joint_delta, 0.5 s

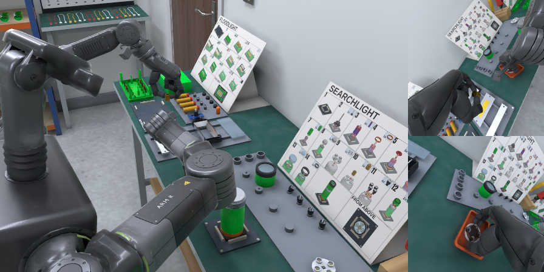R joints 101 -19 -98 69 -118 101 -62, 495 162 819, 0 0 -100, 85 -52 0, 46, tips 16 16 124, 24 77 125, 6 77 125, -10 42 59, -21 41 53. L joints 126 74 -94 98 109 -74 -14, 493 350 1007, 0 0 -100, -77 64 0, 4, tips 18 -33 106, 18 -60 108, 6 -45 63, -11 -43 56, -22 -42 51. Torso joints 178. Base. Camera 33 -611 1533, 44 72 -53, 85 -52 0

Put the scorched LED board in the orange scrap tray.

R551505538505531530474508t500496500i500505500m500505500r500500502l500498503 L500500500500500500500496t501494497i501507496m500500501r500500500l500500500 B500500500
